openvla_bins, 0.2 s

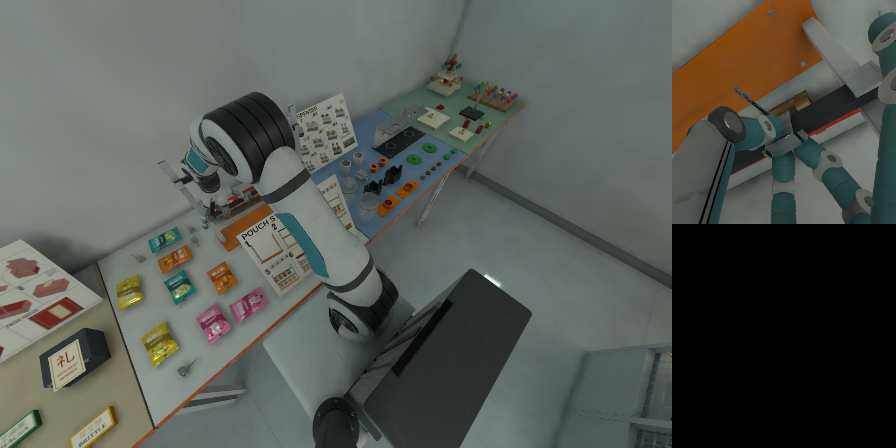R -432 -64 855, -20 39 90, -69 -71 15, 15, tips 0 -15 146, 89 -29 145, 9 13 147, -9 12 147, -89 -29 145. Base. Camera 863, 0 -57 -82

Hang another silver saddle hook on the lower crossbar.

128 128 128 128 128 128 26 128 126 128 128 128 128 129 130 128 127 130 128 128 128 128 128 128 128
